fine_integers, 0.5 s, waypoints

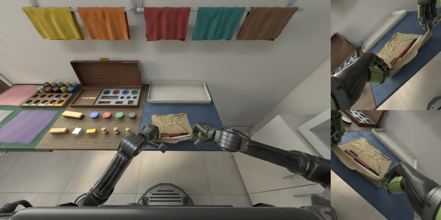R 389 -165 862, 9 10 -99, 97 23 11, 0, tips 15 45 122, 21 56 125, 4 53 124, -13 51 122, -28 53 110. L 375 52 857, 9 -10 -99, -96 25 -11, 0, tips 15 -45 122, 21 -57 125, 4 -54 124, -13 -52 122, -27 -53 109. Base. Head 0 49. Camera 99 -1 1405, 66 0 -75, 0 -100 0
38937,-16534,86216,19290,24598,2175,0,1536,4507,12176,2143,5568,12490,384,5305,12359,-1261,5110,12173,-2807,5342,10957,37456,5200,85712,-19068,24778,-2038,0,1549,-4534,12168,2121,-5665,12512,394,-5442,12427,-1280,-5167,12185,-2696,-5322,10942,0,0,0,17,8499

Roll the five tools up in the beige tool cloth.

39286,-16617,86221,19603,24924,1698,0,1725,5661,11682,2043,4577,12093,400,5141,12284,-1262,5181,12173,-2800,5339,10958,37704,5219,85739,-19370,25103,-1544,40,1677,-5598,11735,2035,-4614,12121,416,-5146,12296,-1281,-5163,12186,-2702,-5316,10943,10,0,-1,22,8495
